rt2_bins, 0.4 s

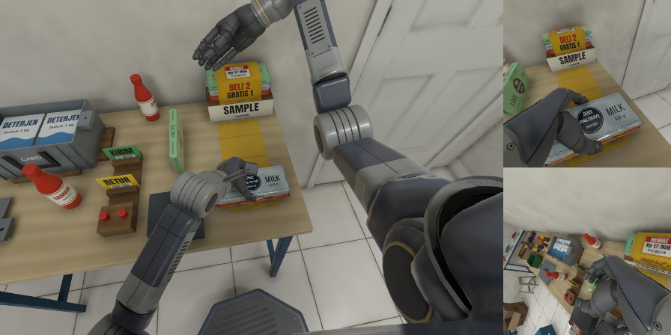R 598 -77 316, -47 81 -33, 82 27 -51, 39, tips 15 19 125, 21 73 126, 4 73 125, -12 73 121, -27 76 109. L 420 -120 45, -10 -48 -87, -99 14 3, 81, tips 15 -1 124, 23 -98 127, 7 -95 126, -10 -43 56, -22 -42 51. Base. Head -18 56. Camera 102 -23 613, 53 -17 -83, -31 -95 0

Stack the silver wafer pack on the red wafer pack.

0 128 128 128 128 128 128 153 128 128 128 128 128 128 128 128 128 128 128 128 128 128 128 128 128 128 128 128 128 21 128 140 127 128 125 127 128 117 128 128 128 128 128 128 128 128 128 128 128 128
